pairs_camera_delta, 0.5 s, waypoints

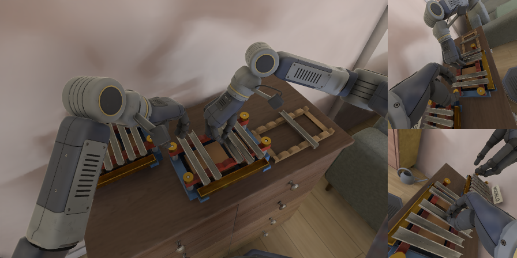R 77 23 675, 8 63 77, -90 38 -22, 0, tips 15 39 124, 24 52 125, 5 52 125, -10 43 56, -22 42 51. L -48 21 558, 7 62 78, -65 62 -44, 26, tips 15 -26 124, 24 -67 125, 7 -67 126, -10 -40 66, -21 -39 59. Base. Camera 1588, -7 -62 -78

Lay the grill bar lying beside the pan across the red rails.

R: position x=+0 y=+10 z=+4 rotation rx=-0.2 ry=+0.0 rz=+0.1 thumb thumb_x=+0 thumb_y=+12 thumb_z=-4 index index_x=-1 index_y=-4 index_z=-2 middle middle_x=+0 middle_y=-7 middle_z=-3 ring ring_x=+0 ring_y=+0 ring_z=+0 little little_x=+1 little_y=-1 little_z=+0 | L: position x=+0 y=+0 z=+0 grip=-1 thumb thumb_x=+0 thumb_y=+0 thumb_z=+0 index index_x=+0 index_y=+0 index_z=+0 middle middle_x=+0 middle_y=+0 middle_z=+0 ring ring_x=+0 ring_y=+0 ring_z=+0 little little_x=+0 little_y=+0 little_z=+0 | base forward=+0 left=+0 turn_left=+0.0
